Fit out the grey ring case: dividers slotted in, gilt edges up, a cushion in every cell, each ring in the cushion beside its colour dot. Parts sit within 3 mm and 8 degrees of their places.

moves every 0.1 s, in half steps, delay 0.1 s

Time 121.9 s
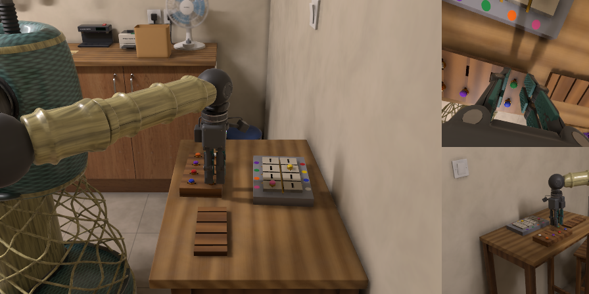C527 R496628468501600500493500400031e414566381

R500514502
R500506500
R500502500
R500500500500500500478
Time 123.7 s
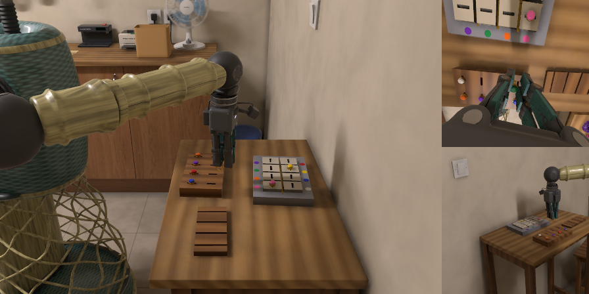C527 R504616471500600501463501407015e420559388

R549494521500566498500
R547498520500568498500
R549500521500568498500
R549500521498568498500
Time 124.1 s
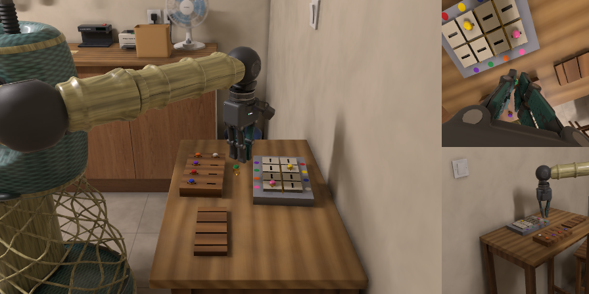C527 R515615476500600501423501437007e427555396

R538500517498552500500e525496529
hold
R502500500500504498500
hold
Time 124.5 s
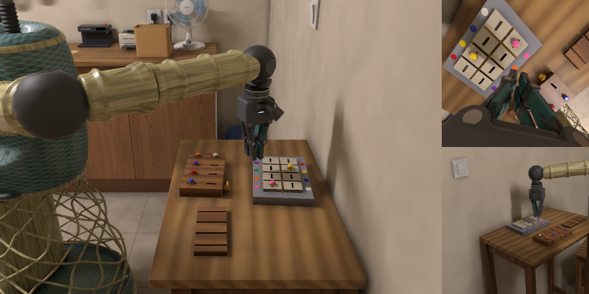C527 R521615478500600500407500462007e431555400

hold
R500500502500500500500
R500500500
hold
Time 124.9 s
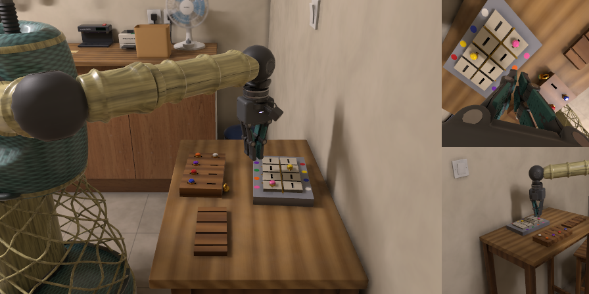C527 R521615478501600500407501462007e431555400

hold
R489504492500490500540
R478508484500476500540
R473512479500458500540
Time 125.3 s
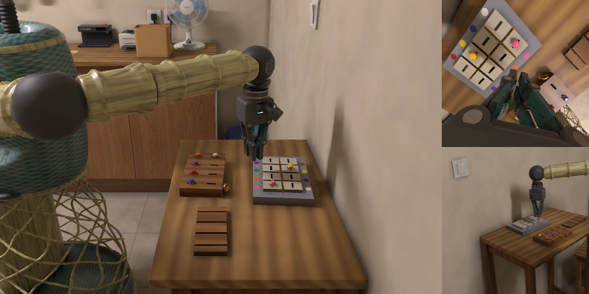C527 R520616477501600500410501457015e429555397

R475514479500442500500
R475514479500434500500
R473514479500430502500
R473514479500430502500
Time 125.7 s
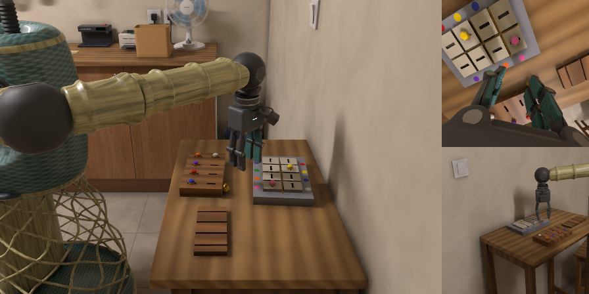C527 R514619472501600501437501423048e424559391

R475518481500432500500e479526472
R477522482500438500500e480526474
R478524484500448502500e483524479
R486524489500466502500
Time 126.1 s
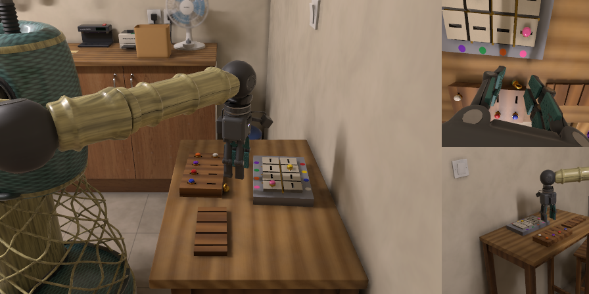C527 R509623468501600501481501402048e420564386

R491524494500484500500
R496514499500494500500
hold
hold
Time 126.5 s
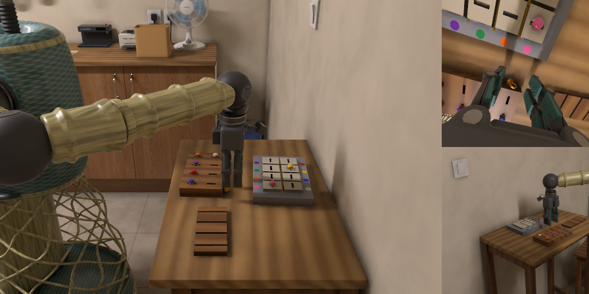C527 R507627467501600501493501400048e419566385

R500500500
hold
hold
hold
